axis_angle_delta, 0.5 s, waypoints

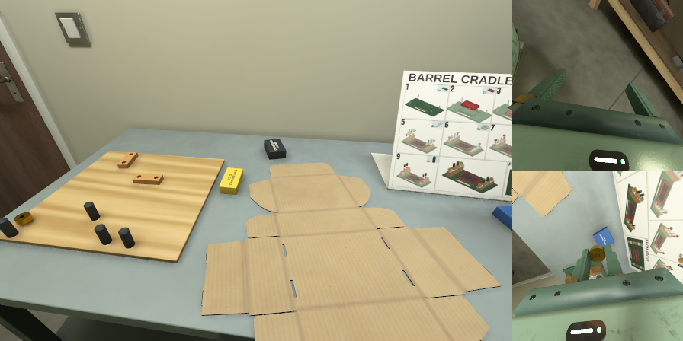R 439 -626 1040, 0 0 -100, 87 -50 0, 26. L -113 357 384, -86 -8 -51, -27 91 31, 110. Base. Head -14 34. Camera 222 -23 1238, 80 -20 -56, -25 -97 0

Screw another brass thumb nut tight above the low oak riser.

right position: 0.1 0.1 0.0; rotation: -0.74 0.66 0.10 0.1; gripper: 0.0
left position: 0.0 0.0 0.0; rotation: -0.91 0.38 0.15 0.1
base: -4.9 -10.0 -8.8
